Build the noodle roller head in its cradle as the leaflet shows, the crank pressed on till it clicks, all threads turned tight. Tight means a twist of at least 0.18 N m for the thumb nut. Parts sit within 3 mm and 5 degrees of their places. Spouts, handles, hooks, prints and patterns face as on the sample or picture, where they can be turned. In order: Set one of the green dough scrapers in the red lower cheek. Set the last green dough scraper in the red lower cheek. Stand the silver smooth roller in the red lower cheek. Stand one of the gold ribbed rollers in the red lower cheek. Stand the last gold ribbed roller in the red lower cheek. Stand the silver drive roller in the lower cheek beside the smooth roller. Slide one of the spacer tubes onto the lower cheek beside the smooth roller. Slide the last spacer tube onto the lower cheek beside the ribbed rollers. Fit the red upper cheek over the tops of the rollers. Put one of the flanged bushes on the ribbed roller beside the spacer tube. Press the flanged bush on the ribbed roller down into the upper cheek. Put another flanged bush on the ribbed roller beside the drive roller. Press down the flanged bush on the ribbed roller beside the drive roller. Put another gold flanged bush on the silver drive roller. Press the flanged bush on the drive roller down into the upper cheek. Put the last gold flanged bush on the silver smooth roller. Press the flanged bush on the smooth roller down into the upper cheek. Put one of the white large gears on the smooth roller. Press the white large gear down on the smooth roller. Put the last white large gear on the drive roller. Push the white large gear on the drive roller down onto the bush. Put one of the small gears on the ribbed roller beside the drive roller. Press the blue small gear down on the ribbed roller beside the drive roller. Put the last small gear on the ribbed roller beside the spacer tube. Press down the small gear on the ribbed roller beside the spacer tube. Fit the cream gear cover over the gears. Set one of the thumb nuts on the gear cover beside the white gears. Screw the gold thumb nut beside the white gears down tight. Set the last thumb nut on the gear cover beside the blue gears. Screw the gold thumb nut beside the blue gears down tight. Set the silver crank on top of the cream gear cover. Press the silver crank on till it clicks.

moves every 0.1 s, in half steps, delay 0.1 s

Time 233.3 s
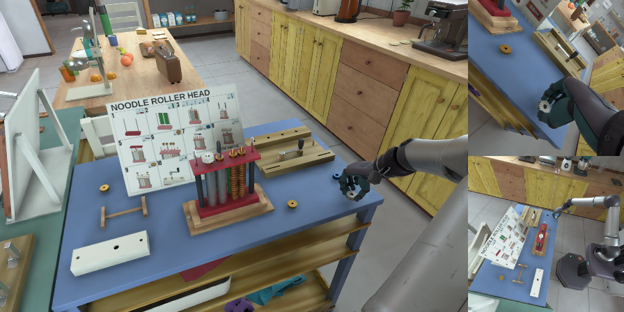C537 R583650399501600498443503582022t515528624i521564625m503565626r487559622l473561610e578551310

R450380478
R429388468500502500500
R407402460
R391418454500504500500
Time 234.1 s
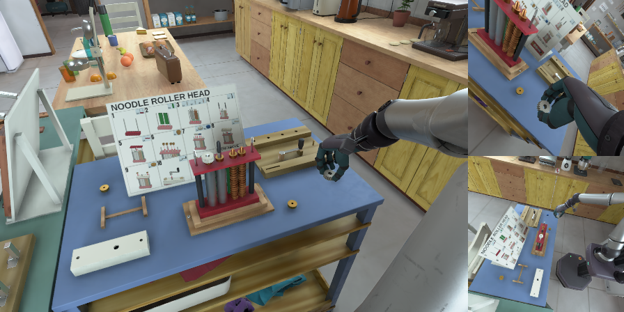C537 R556620388502600498445502584022t515527624i521564625m504565625r487559622l473561610e557527293

R374434472t501512497m500495498
R374434479500504500500
R373434488
R374434497500504500500
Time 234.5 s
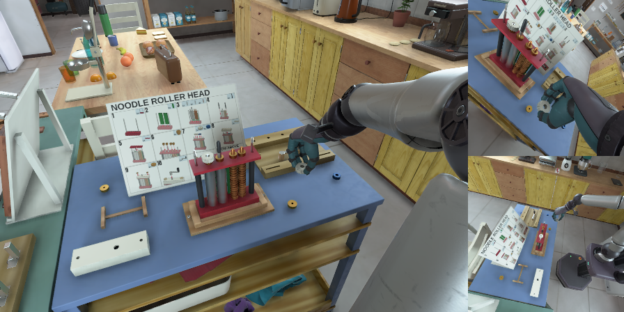C537 R535609383501600498447503585022t515528624i521564625m504565625r487559622l473561610e543521284

R373434507
R374434516
R375434524501502502500
R378438529499504503500
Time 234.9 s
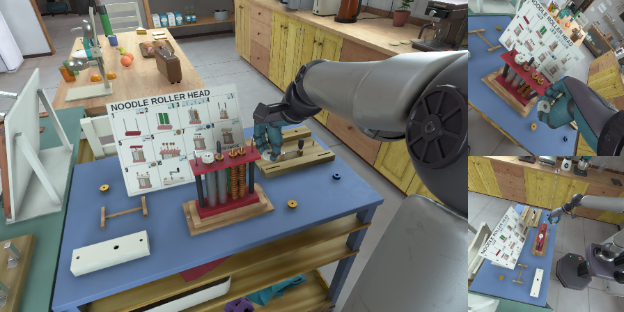C537 R514598384502600498448503586022t515528624i521564625m504565625r487559622l473561610e535518280

R380440533
R389452532500504500500
R402466529
R425488520
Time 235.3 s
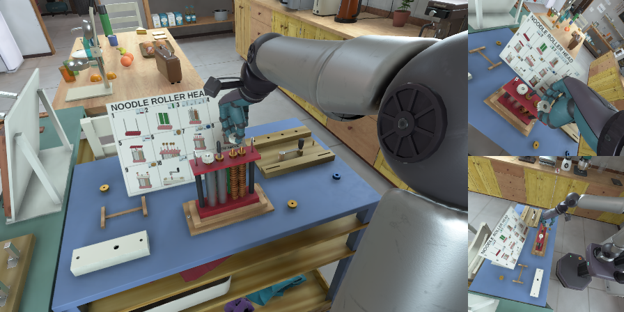C537 R494589390501600497450503587022t515528624i521564625m504565625r487559622l473561610e532519284

R451506513501502502500
R477514505
R493512500
R499506498
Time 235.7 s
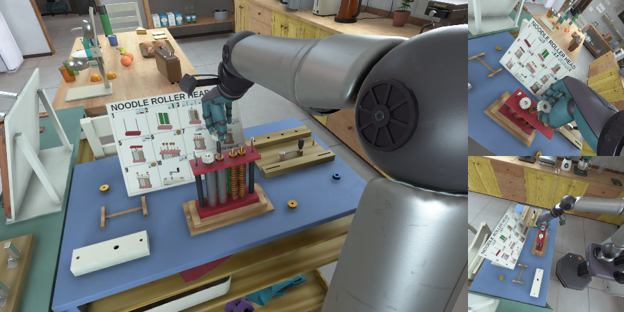C537 R486589392501600497451503587022t515528624i521564625m504565625r487559622l473561610e531520289

hold
hold
hold
hold
R503498498
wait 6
R502502499
R502504499
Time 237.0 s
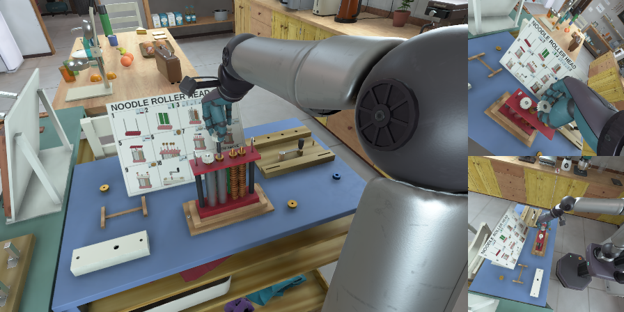C537 R486590392501600498451502587022t515528624i521564625m504565625r487559622l473561610e531520289

R500508500
R500510500
R500510500503500501500
R502510499
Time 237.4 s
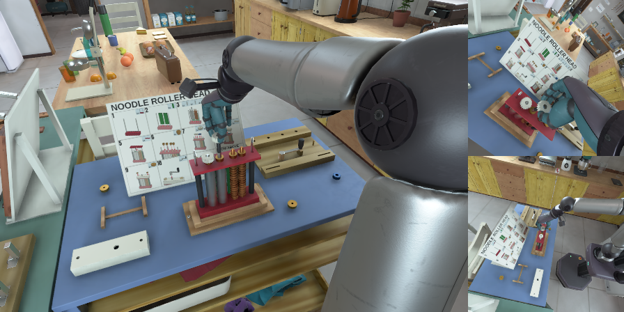C537 R486591392501600498451502587022t515528624i521564625m504565625r487559622l473561610e531520289

R502510499
R502510499
R502512499
R502512499
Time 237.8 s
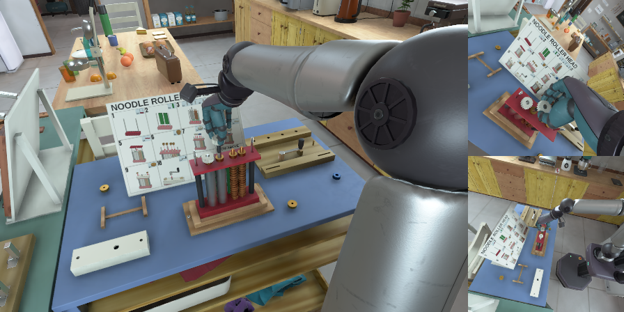C537 R486593392500600499451501587022t515528624i521564625m504565625r487559622l473561610e531520290

R501516497
R502498499
hold
hold
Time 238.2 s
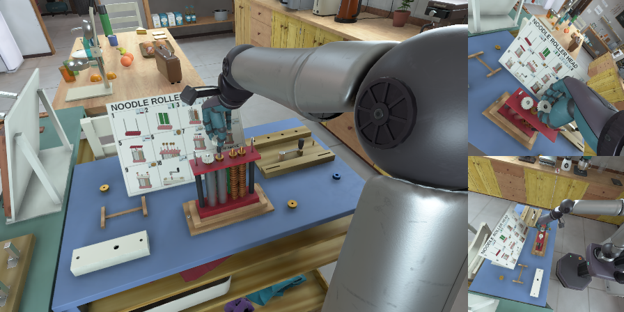C537 R485594393500600499451501587022t515528624i521564625m504565625r487559622l473561610e531520290

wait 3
R502498496
R502500496
R501502494498500501500
R502506496
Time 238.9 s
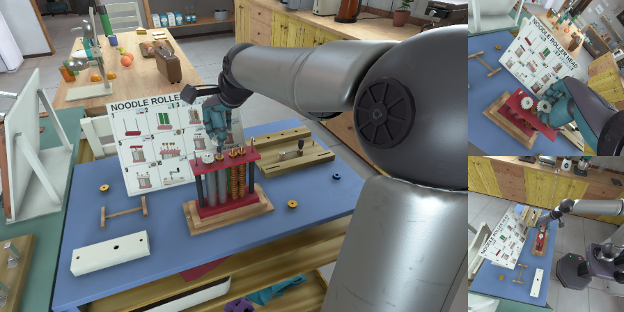C537 R486593392501600499451501587022t515528624i521564625m504565625r487559622l473561610e531520290

R502510496
R502514496
R501518497
R502498499
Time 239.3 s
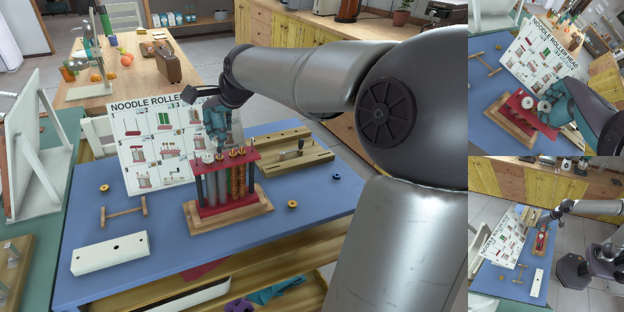C537 R486594392500600498451501587022t515528624i521564625m504565625r487559622l473561610e531520290

R502496499
hold
hold
hold
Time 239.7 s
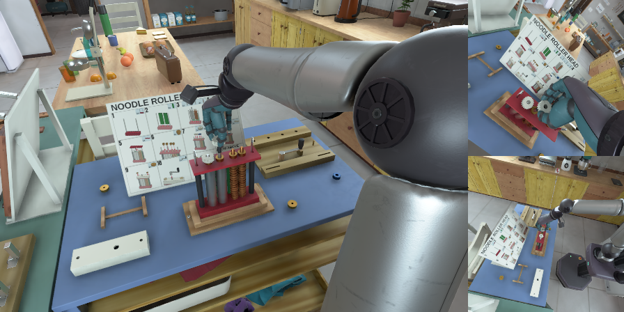C537 R486594392500600498451502587022t515528624i521564625m504565625r487559622l473561610e531520290

hold
R502496496t500507499i500496499m500498500
R502494496t500501500i500499500m500499500
R503486498t500498500i500502500m500502500r500502500l500502500
R505478497t500496500i500504500m500504500r500505500l500505500
R505474497
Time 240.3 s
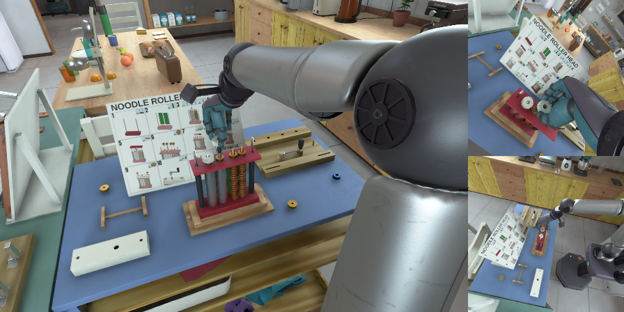C537 R486593392500600498451502587026t515526624i521566626m504567625r487560622l473562610e531520290

R505476497i500504500r500504500l500504500
R503484498m500501500r500508500l500509500
Rl500507500
hold
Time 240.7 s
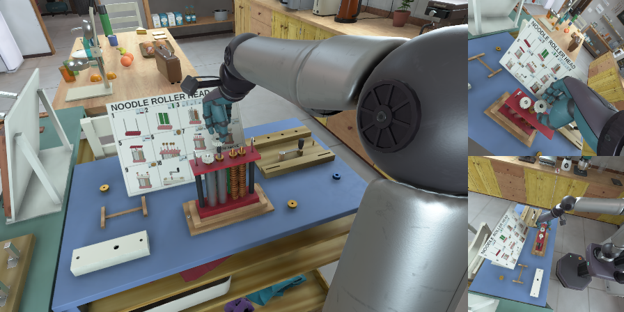C537 R486589392500600498451502587032t515523624i521570626m504570626r487568622l473571610e531520288

hold
Rt500507500i500493500m500493500r500493500l500495500
R501500497t500504500i500496500m500498500l500493500
R502502499t500507499i500496499m501498499r500493500l500493500
Rt500504500i500494500m500494500r500494500l500494499
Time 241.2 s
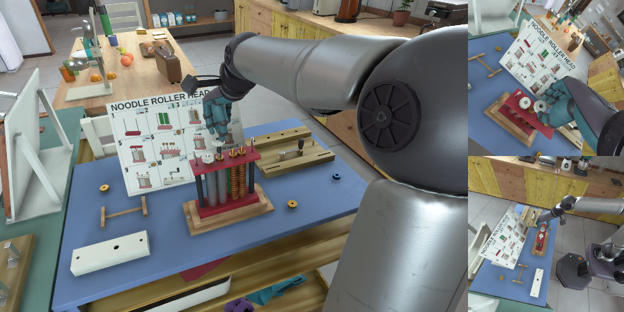C537 R486589392500600498451502587024t515527624i521566626m504566626r487566622l473568610e531520288

R502502499i500495500m500495500r500494500l500494499
R502502499t500502500i500495500m500495500l500496500
R501502497t500504500i500496500m500496500
R501502497t500504500
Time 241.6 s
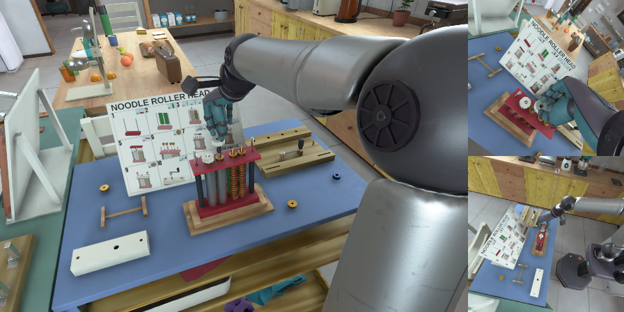C537 R486590392500600498451502587015t515531624i521561625m504561625r487559622l473561609e531520289

R501502497t500499500i500499500m500499500
R502506499t500505499i500496499m500498499
R502510499t499500500i500499500m500499500
R502512499t500505499i500498499m500498499
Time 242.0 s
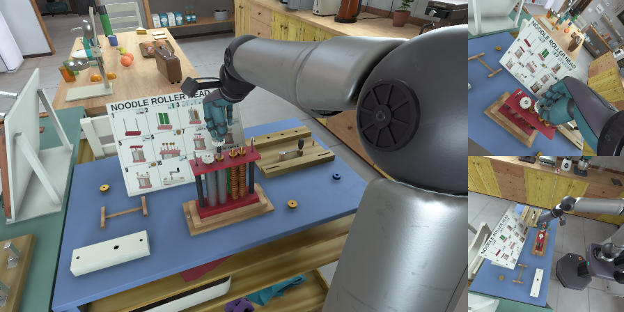C537 R486590392500600498451502587009t515534624i521557625m504558625r487558622l473561609e531520289

R501514497t500500501i500502500m500501500
R502516496m500502501
R502522496i500502501
R502524496i500502501m500502502
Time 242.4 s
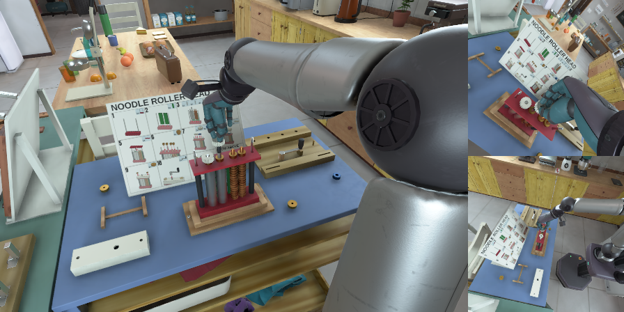C537 R486591392500600499451501587005t515536624i521556625m504556624r487558622l473561609e531520289

R502526499i500502501
R502526499m500502502
R501526497t500499500i500502501m500503502
R502526496i500503501
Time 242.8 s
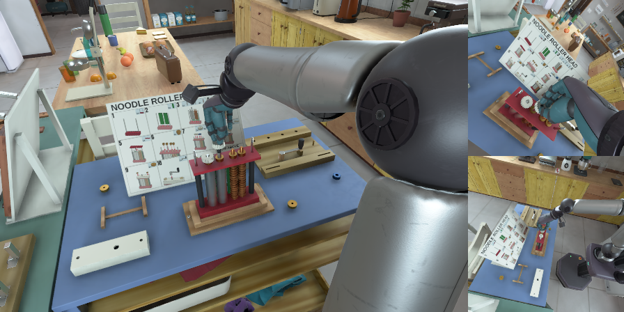C537 R486594392500600499451501587005t515537624i521557625m504557625r487558622l473561609e531520290

R502526496t500498500
R502526496
R503528498m500504502
R503530498
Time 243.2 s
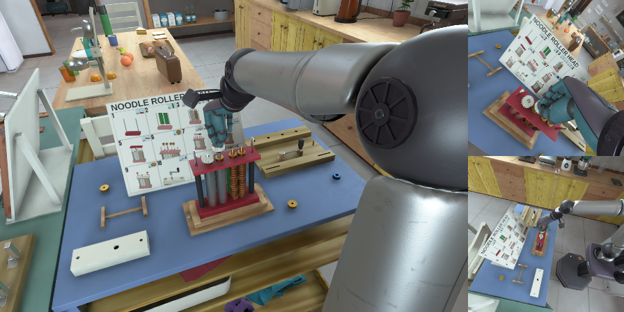C537 R486595392500600499451501587005t515536624i521557625m504557625r487558622l473561609e531520290

R503530498
R502530496i500504501
R502530496m500505502
R502530496t500498501
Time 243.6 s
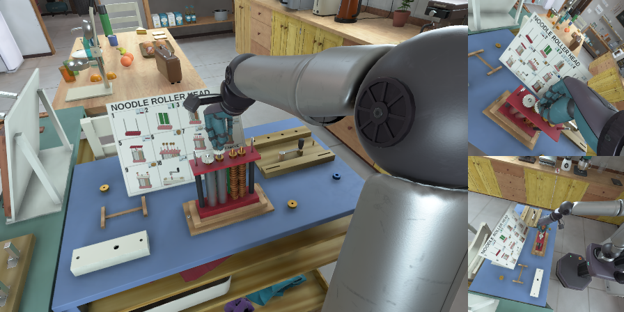C537 R486598392500600499451501587006t515536624i521557625m504557625r487558622l473561609e531521291

R502530496
R502530496t500497501
R502528499
R502528499
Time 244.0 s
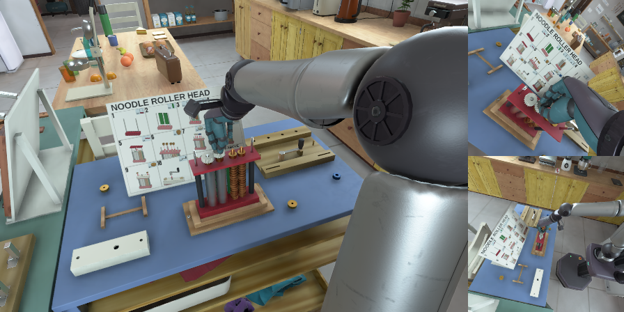C537 R486600392500600499451501587006t515537624i521558625m504557625r487558622l473561609e531521291

R503528498t500496501m500505503
R502524496
hold
hold
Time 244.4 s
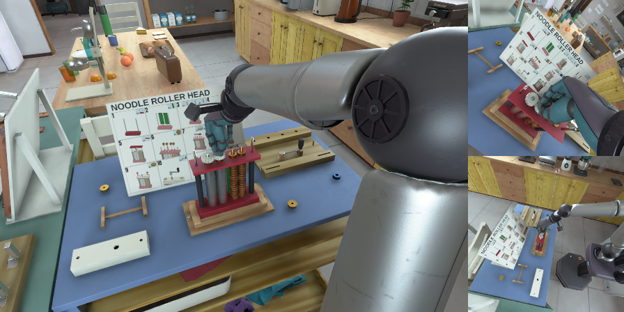C537 R486602392500600499451501587007t515536624i521558625m504557625r487558622l473561609e531521292

R502520496t500490500i500509501m500512502r500506500l500506500
R502516496t500480500i500519500m500517501r501509499l499512500
R502500496t500478500i500521500m500520501r500509499l500512500
R503478498t500491500i500521501m500521502r500509500
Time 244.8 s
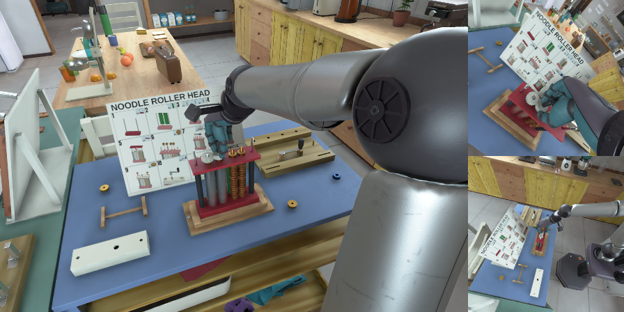C537 R486602392500600499451501587028t515523625i521566624m504565624r488565621l472569610e531521292

R502448499t500502500i500505500m500518502
R503420498t500505500i500495500m500499500
R507400500t500504500i500492500m500491500
R518392502m500490500
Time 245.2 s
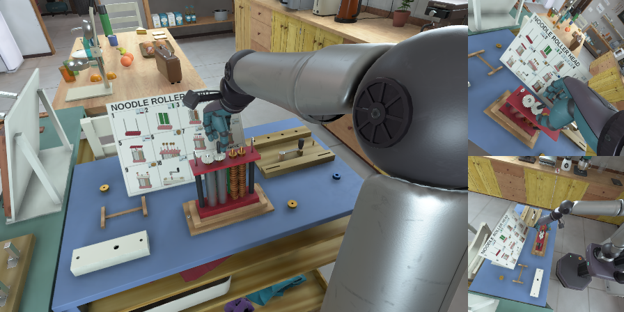C537 R486594392500600498451502587042t515521624i521575625m504579626r488572622l473574609e531520290

R549412513
R583444525500498500500
R606496534
R615536537500496500500
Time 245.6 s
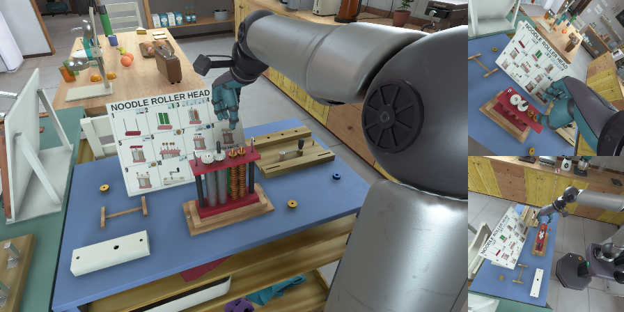C537 R495581395500600498451502587035t515522624i521572625m504572626r488572622l473574609e531520288

R616562534
R616572534500496500500
R616576534
R616576534502496499500e561530546
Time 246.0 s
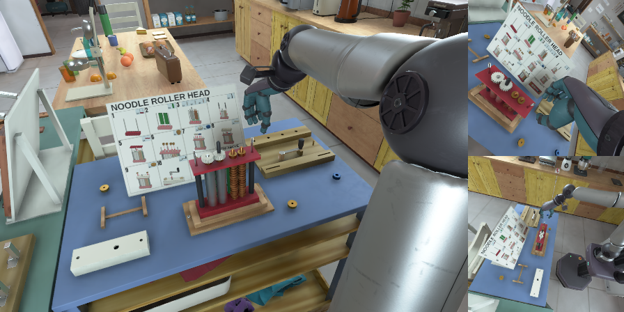C537 R514591401500600498449502586035t515522624i521572625m504572626r488572622l473574609e537522293

R614576535
R614576535
R614576535502498499500
R614576535
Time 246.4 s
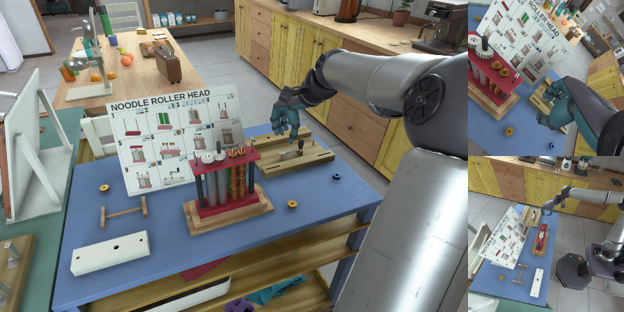C537 R532604408501600498447502585035t515522624i521572625m504572626r488572622l473574609e547527301

R613576534500496500500
R614576535
R614576535500496500500
R614576535
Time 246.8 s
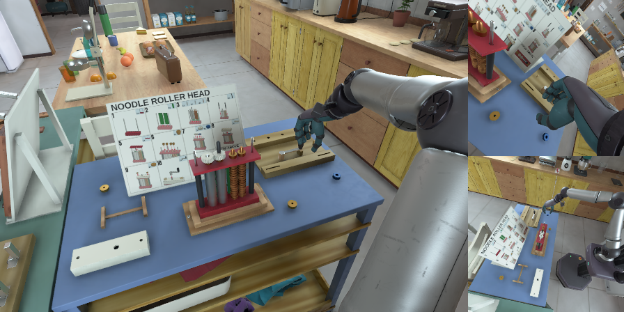C537 R551616415501600498446502584035t515522624i521572625m504572626r488572622l473574609e558536310

R613578534502498499500
R609580531502498499500
R599586531
R587590527502498499500
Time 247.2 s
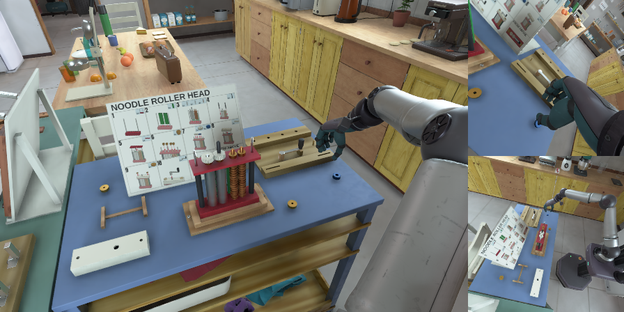C537 R570630421501600498445502583035t515522624i521572625m504572626r488572622l473574609e568549318

R563590519
R543582510
R522566505
R510546501
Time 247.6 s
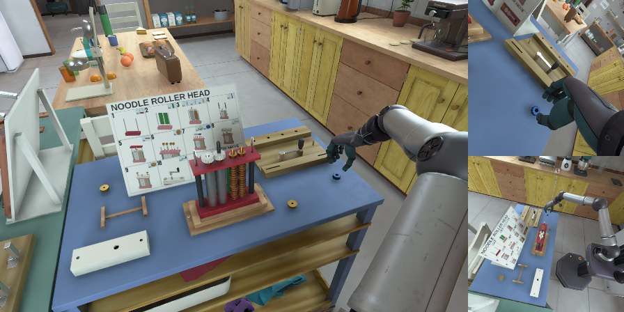C537 R581644425501600498444502583035t515522624i521572625m504572626r488572622l473574609e575562324

R502526499
R499510498
hold
hold
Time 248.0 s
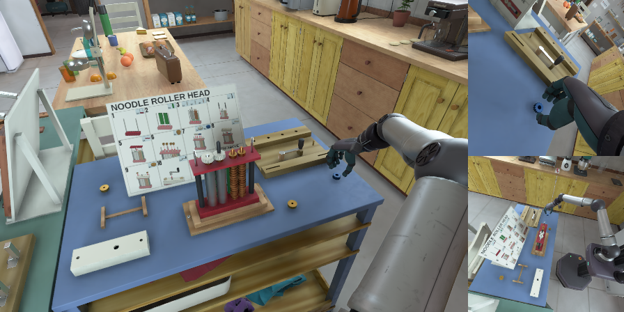C537 R581649425501600499444502583035t515522624i521572625m504572626r488572622l473574609e576566325

hold
hold
hold
R496498498
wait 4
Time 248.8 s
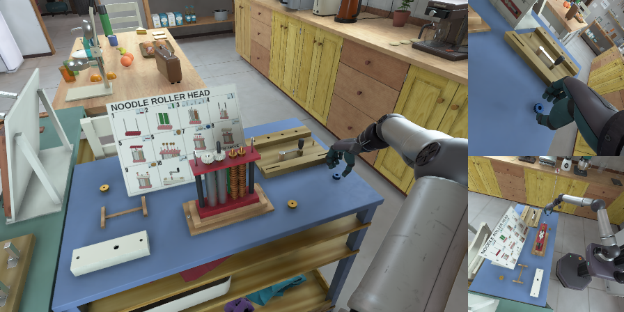C537 R581649425501600499444502583035t515522624i521572625m504572626r488572622l473574609e576566325

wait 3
R498510497500498500500t500505500i500496500m500494500r500495500l500496500
R499524498
R499532498i500496500m500494499r500495500l500496500
R499530498t500504500i500496500m500494499r500495500l500495500
R499518498t500504500i500496500m500495500r500495500l500495500
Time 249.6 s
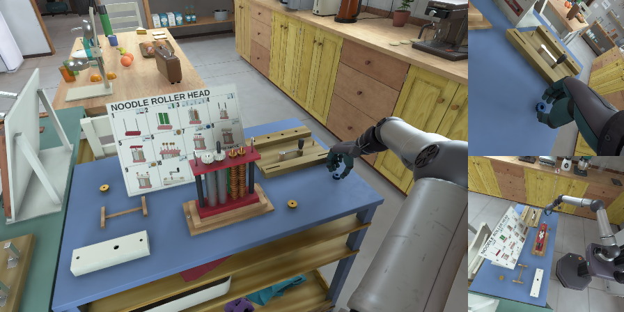C537 R581653425501600498443502582026t515526625i521568625m504566626r488567622l473570609e577568326

Rt500505500i500496500m500496500r500495500l500495500
Rt499500500i500496500m499500500r500495500l500495500
Ri500496500m500501500r500495500l500494500
Ri500495500r500495500l500494500
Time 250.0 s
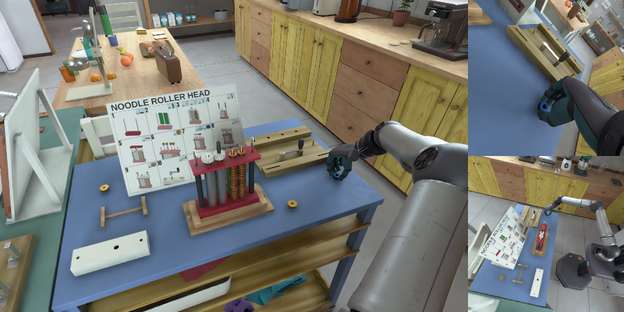C537 R581655425501600499443502582019t515529625i521563625m504562626r488561622l473564610e577569326

Ri500495500r500495500l500494500
Rt501506499i500500499m500498500r500499500l500499500
Rt501511498i500499499m500497499
Rt501508498i500500499m500498499
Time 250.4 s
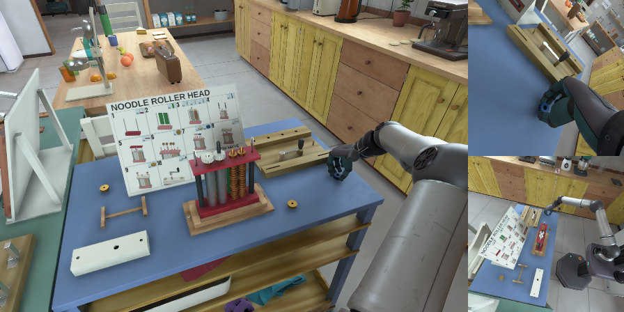C537 R581655425501600499443502582018t515528625i521559625m504563626r488555622l473557610e577569326

Rt501507498i500497499m500497499
R498488497t500507498i500495499
R498472497m500496498
R495442496t500508498m500495498r500499500l499499500
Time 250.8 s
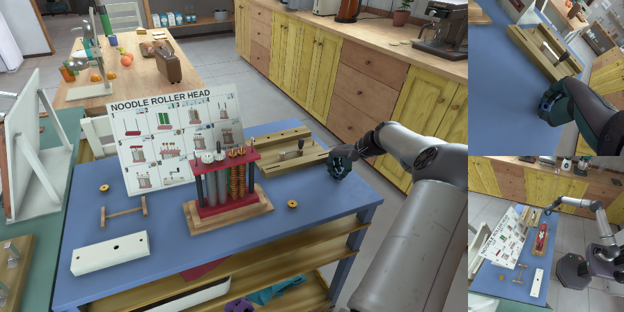C537 R581655425501600499443502582016t515531624i521560625m504563626r488556622l473559610e577569326

R487410494
R471388488t500509498
R450376482
R429382475500498500500i499495498m501495498
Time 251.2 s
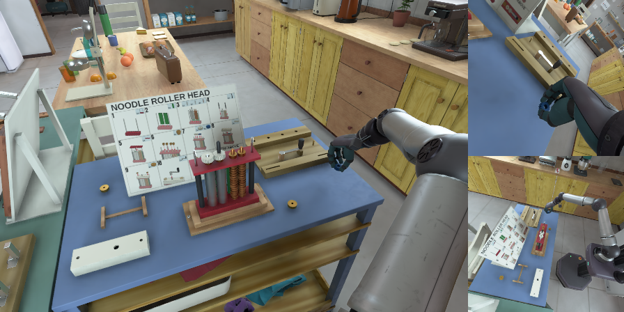C537 R579643424501600499443502582015t515531624i521560625m504563625r488556622l472558610e575562324

R408392469
R395406464498496501500t500510497
R386416460498496501500
R384420458500496500500
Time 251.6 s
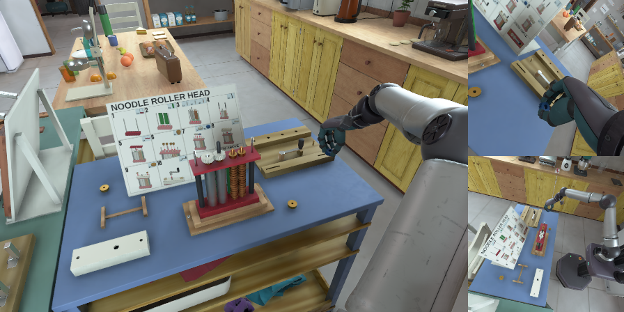C537 R566625420501600499442502582015t515531624i521559625m504563625r488555622l472558610e567547317

R382422458500496500500t500511497m500494498
R382422458500496500500i500494498
R380424459500496500500
R382424458500496500500t501512497
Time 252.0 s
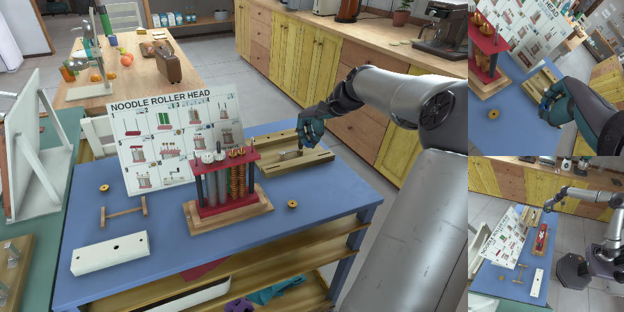C537 R547612413501600499441502580015t515532624i521559625m504563625r488555622l472558610e558536309

R382424458500496500500
R383422460498496501500
R383422460498496501500
R383424460500496500500
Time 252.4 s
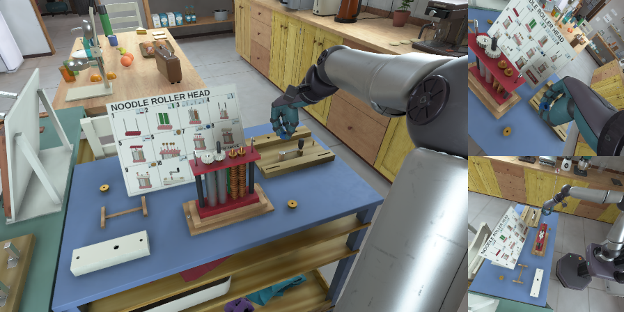C537 R527599406501600499439502579014t515532624i521559625m504563625r488555622l472558610e547528301

R382424458500496500500
R382444458500496500500
R386478460
R404518467
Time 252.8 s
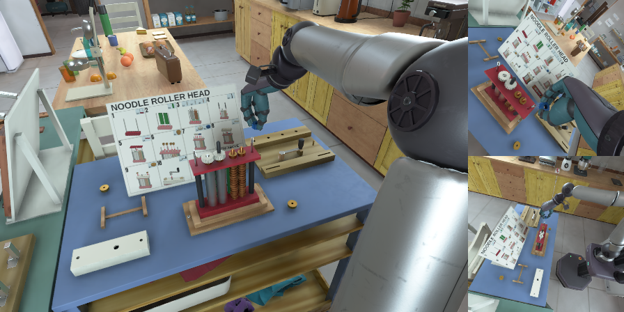C537 R507587400502600499437502578014t515532624i521559625m504563625r488555622l472558610e539523294

R437552477500498500500
R470562486
R490556492
R498538497
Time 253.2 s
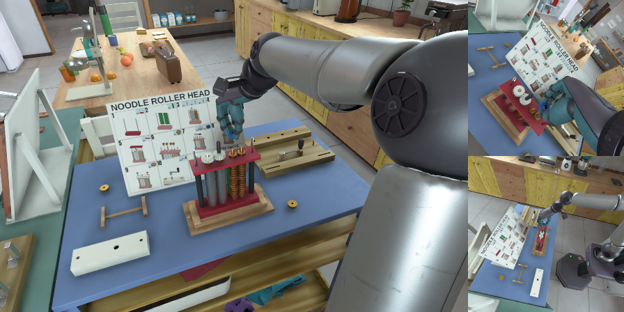C537 R495593395502600498436502577014t515532624i521559625m504563625r488555622l472558610e535522293

hold
hold
hold
R501500497
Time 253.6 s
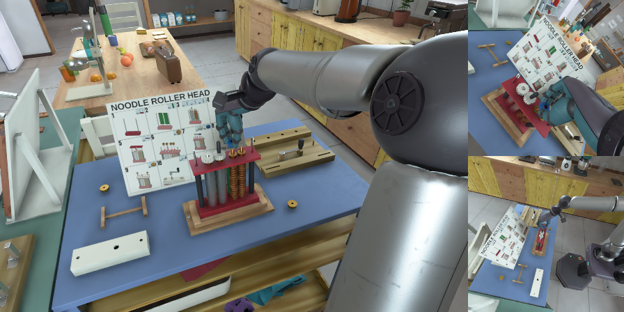C537 R494598395502600499436502577014t515532624i521559625m504563625r488555622l472558610e536522294

hold
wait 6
R504500499
hold
hold
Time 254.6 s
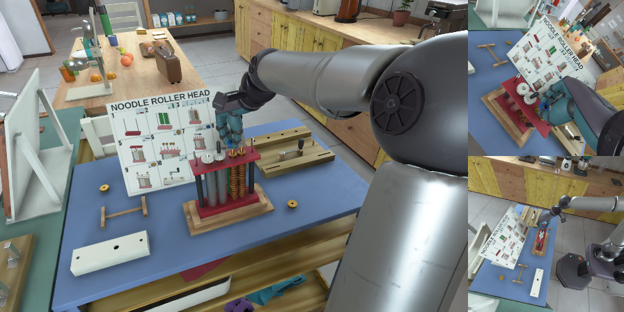C537 R494598395502600499436502577014t515532624i521559625m504563625r488555622l472558610e536522294

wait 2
R501502497
R501506497503500498500
R499510498505500497500
R499512498507500496500
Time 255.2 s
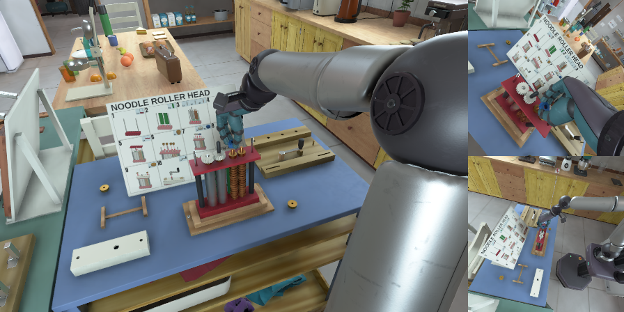C537 R494598395502600499436502577014t515532624i521559625m504563625r488555622l472558610e536522294

R499512498
R501512497
R501510497
R501512497
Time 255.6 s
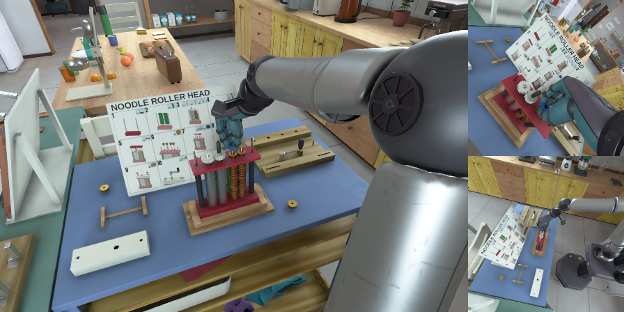C537 R494601395504600502436501577014t515532624i521559625m504563625r488555622l472558610e535522294

R502512499
R502512499
R502516499
R502498499500500500500
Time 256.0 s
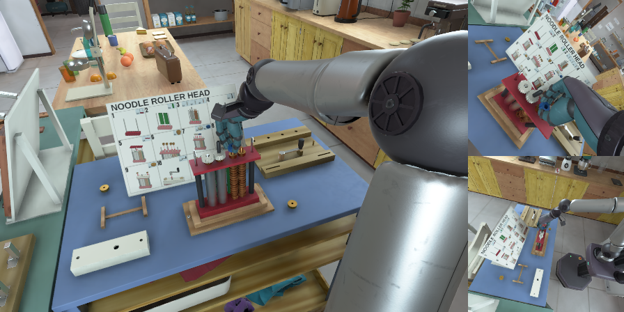C537 R494602395504600502436501577014t515532624i521559625m504563625r488555622l472558610e535522294

Rt499512497i500495499m500493498
hold
hold
hold
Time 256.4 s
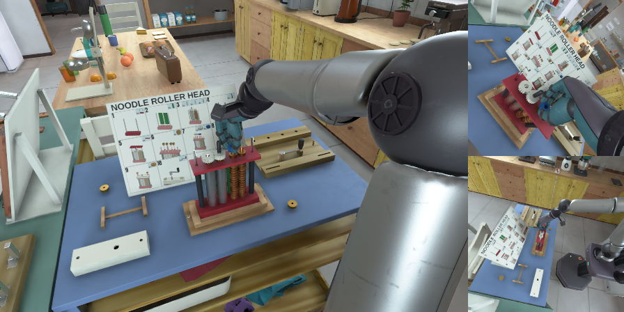C537 R494602395504600502436501577014t515532625i521559625m503563626r488555622l472558610e535522294

R503498498
Rt499507498i500497499m501496498
R503496498t500501500i500499500m500499500
R503492498501500502500t500498500i500502500m500502500r500502500l500502500
R506482498501500504500t500496500i500504500m500504500r500505500l500505500
R509474499500500507500t500494500i500507500m500506500r500511500l499510500
R509472499498500508500i499507500m500504500l499510500
